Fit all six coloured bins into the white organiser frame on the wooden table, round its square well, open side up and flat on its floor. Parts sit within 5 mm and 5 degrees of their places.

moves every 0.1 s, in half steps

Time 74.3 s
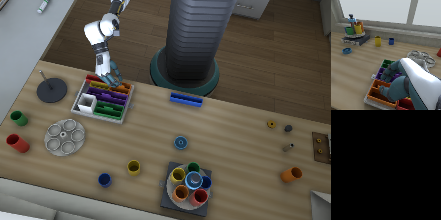C563 R469727397554582480478491403013t515533624i524561625m507561625r490540566l479539559e472692507

R560486491502500501500
R584486487502502499500
R600486483502502499500
R602490482504502501500
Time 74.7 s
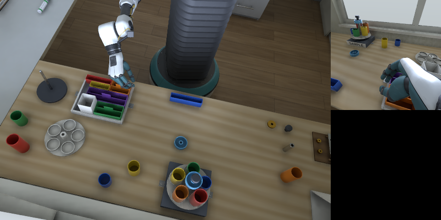C563 R485725394555582481477493403014t515533624i524561625m507562625r490540566l479539559e480698506

R604492482505500505500
R604492482506500508500
R605494480505500512500
R605494480507500514500
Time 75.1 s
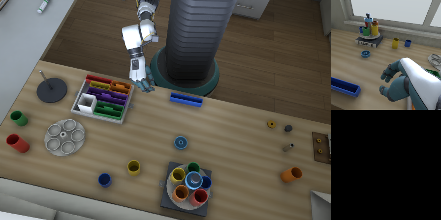C563 R506724390550585484477496403014t515533624i524561625m507562625r490540566l479539559e499706499

R608494481507500519500
R607494481508502523500
R607498481510502525500
R602502482511500528500
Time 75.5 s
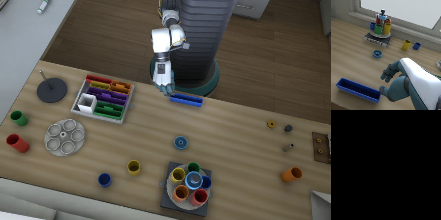C563 R529724386536593489476498403014t515533624i524561625m507562625r490540566l479539559e526706490

R589508484510500525500
R571514488507500520500
R539518494503500511500
R515520500501500504500
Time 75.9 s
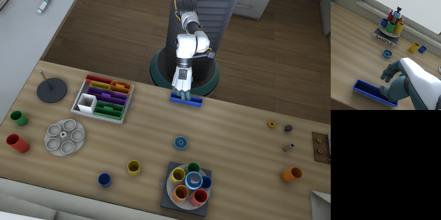C563 R543728383523597495477500403014t515533624i524561625m507562625r490540566l479539559e543702486

R501512502
hold
hold
R499510502
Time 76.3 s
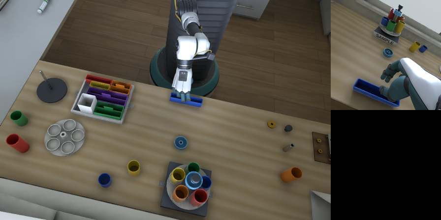C563 R543730383522597495477500403014t515533624i524561625m507562625r490540566l479539559e543702487

R499524502
R499534502
R500532500499500502500
R499526502
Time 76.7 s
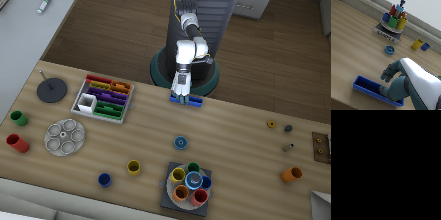C563 R543736383522597495477500403014t515533624i524561625m507562625r490540566l479539559e542703488

R501518502t500504500i500496500m500495500
R501510502
R502504501t500504500i500496500m500495500
R502500501t500504500i500496500m500495500
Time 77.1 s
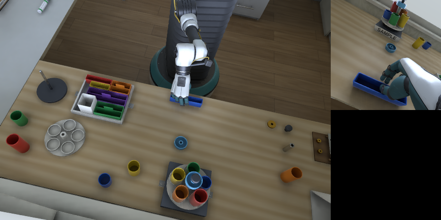C563 R543740383522598495477500403006t515536624i524558625m507557625r490540566l479539559e542704489

Ri500496500m500495500
Rt500504500i500496500m500495500
Rt500499500i500495500m499500499
R501496502t501505498i499499499m499497498
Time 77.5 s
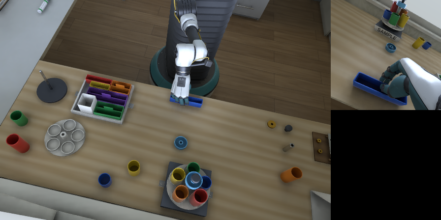C563 R543740383522598495477500403001t515538625i524553626m507554626r490540566l479539559e542704489

R501486502t502513495i498496498m499493496r500500498l500500498
R498470501500502500500t503521491i498493496m499490495r500500497l501500497
R484448504500510500500t502520492i498491496
R471434507500520500500r500500497l501501497
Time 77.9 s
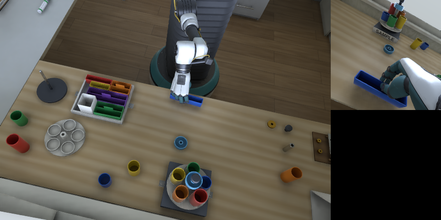C563 R541735383522597494474500404000t515540623i524553625m506552625r490540563l479539557e542704488

R458434510500530500500r500500497
R450442509500534500500r500500497l500500498
R446450510500536500500r500500497l500500498
R448456509500536500500
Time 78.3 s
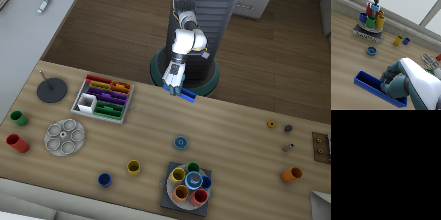C563 R531723385520597489452500412000t515540623i524553625m506553625r490540560l479540554e540703487

R448462509499536502500r500501497l500501498
R448464509499536502500
R448466509500536500500
R447468511502536501500t501519492r499501499l500501499
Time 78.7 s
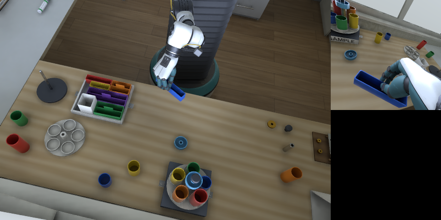C563 R519715386516597484430500429000t515540623i524553625m506553625r491541557l479541552e537702484

R449472511502534501500
R454474509499532502500
R465482507499524502500r500502499
R480488505500516500500
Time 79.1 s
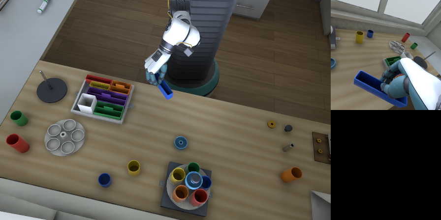C563 R509711387512598481416500446000t514540623i524553625m506553625r490542556l478542551e533700482

R491492504
hold
hold
hold
B502500498
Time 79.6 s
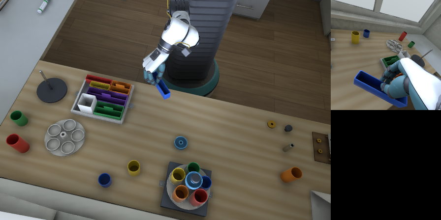C563 R507711387511597481414500449000t514540623i524553625m506553625r490543556l478542551e532699481

B506501492
B513503484
B521504476
B528505468
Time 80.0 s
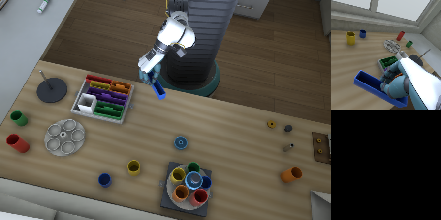C563 R502710386510597480412500453000t514540623i524553625m506553625r490543556l478542551e531699478

B533506462
B538507456
B542507451
B544507448
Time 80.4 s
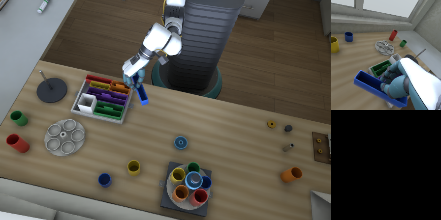C563 R485711380508597479407500464000t514540623i524553625m506553625r490543556l478542551e526699468

Rt500518493 B546508446
B548508444
B546507446
B544507448
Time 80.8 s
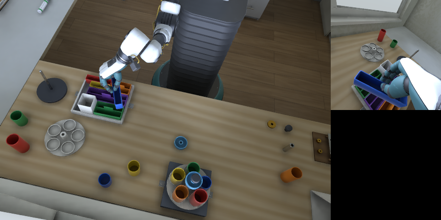C563 R462711376504598478402500480000t514540624i524553625m506553625r490543556l478542551e517699457

B541507451
B538506455
B533506461
B527505468
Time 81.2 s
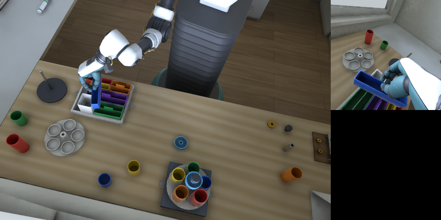C563 R443711376501597478400500494000t514540624i524553625m506553625r490543556l478542551e509699449

B521504476
B514503484
B506501492
hold
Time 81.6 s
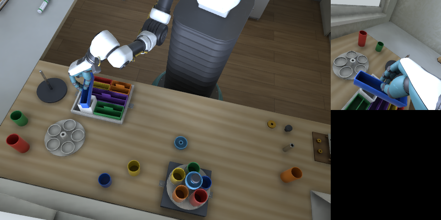C563 R436711377500598478400500499000t514540624i524553625m506553625r490543556l478542551e505700446

R503494503
hold
hold
R493498504499504502500
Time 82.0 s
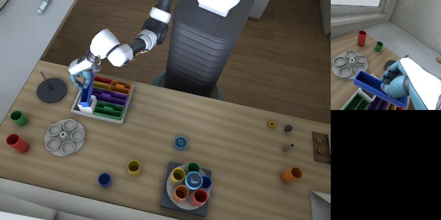C563 R436711378500597478400500499000t514540624i524553625m506553625r490543556l478542551e505699446

R482496514499510502500
R466496528501516502500
R456496534501522504500
R459498530501520504500
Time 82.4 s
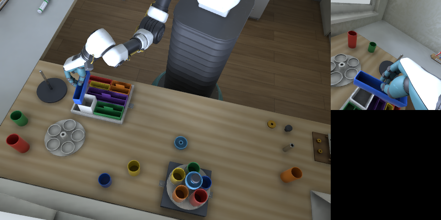C563 R429711382496598478401498510000t514540624i524553625m506553625r490543556l478542551e501699447

R471502523501516504500
R481524516501510502500
R489548510501506502500
R496562507
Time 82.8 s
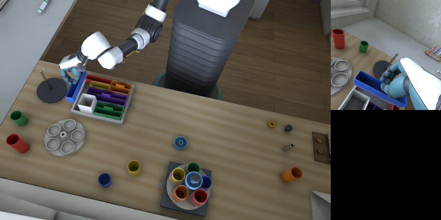C563 R423717386492598480402496518000t514540624i524553625m506553625r490543556l478542551e499700450

R499562504499502502500
R501548502
R502530501
R504510501500500500500
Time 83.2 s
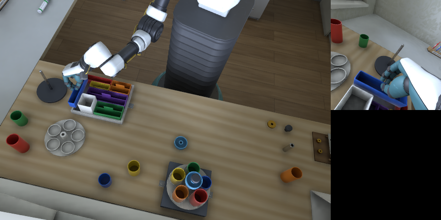C563 R423728386491598480402495519000t514540624i524553625m506553625r490543556l478542551e500702453

R504500501
hold
hold
R504498501
R508502502
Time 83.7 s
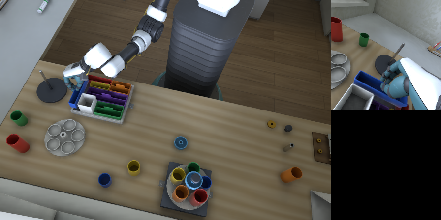C563 R423729386491598480402495519000t514540624i524553625m506553625r490543556l478542551e501703453

R508508502
R506514502
R507516504
R511514507
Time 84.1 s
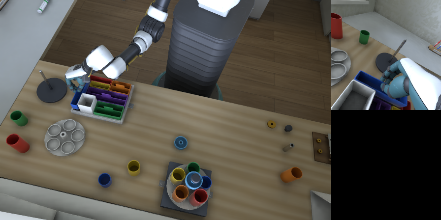C563 R424732387491598480402495519000t514540624i524553625m506553625r490543556l478542551e502704454

R509510504
R504508501t499518492i498491496m500492496
R502508501
R502508501
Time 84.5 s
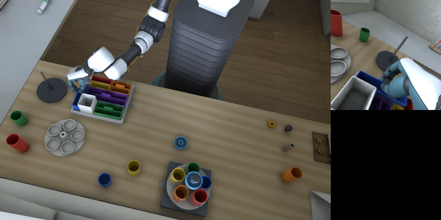C563 R425735387491598480402495519000t514540623i524553625m506553625r490543556l478542551e503705455

hold
hold
hold
R502504501502502501500
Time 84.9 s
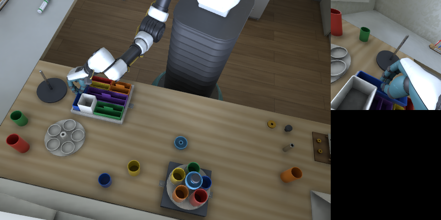C563 R425736387491598480402495520000t514540623i524553625m506553625r490543556l478542551e503705455

R502512499502504501500
R502512499
R502508501
R501504502
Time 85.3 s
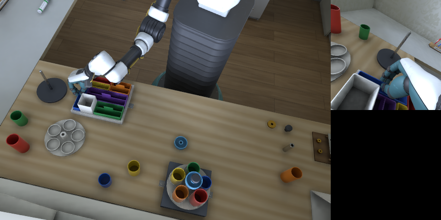C563 R425739387491598481402495521000t514540623i524553624m506553625r490543556l478542551e503705454

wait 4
Rt500509497i499495498m500496498
Rt500501500i500500501m500499500
Rt500498500i500502500m500502500
Rt500496500i500504500m500504500
Rt500496500i500505500m500505500
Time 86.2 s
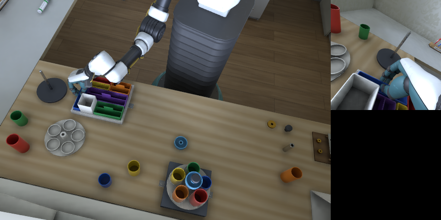C563 R425739387491598481402495521003t514537624i524555625m507555625r490543556l478542551e503705454

Ri500503500
Rt500499500m500503500
hold
hold
R500496500i500502500m500502500r500498503l500498502
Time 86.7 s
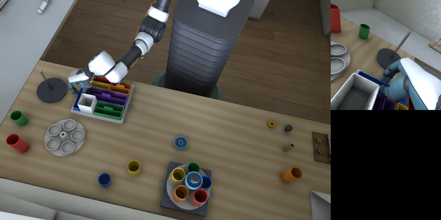C563 R425739387491598481402495521009t514535624i524558625m507559625r490543556l478542551e503705454

R498496501t500499500r500499503l501498503
Rr500497504l501497503
R499490502t501498500i500501500r500499505l500499505
R502482501l500500504
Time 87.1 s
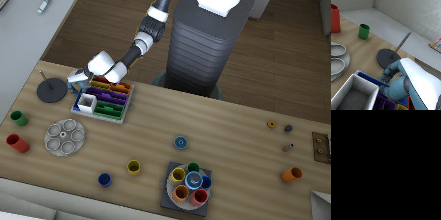C563 R424739387491598481402495521012t514534624i524560625m507561625r490540561l479539555e502704454

R501468502r500500504
R505448505498500499500t500500501i500501501l501500502
R510432515491500502500t500488501i500512501m500511501r500500502
R518424532480500505500m500511500r500500502
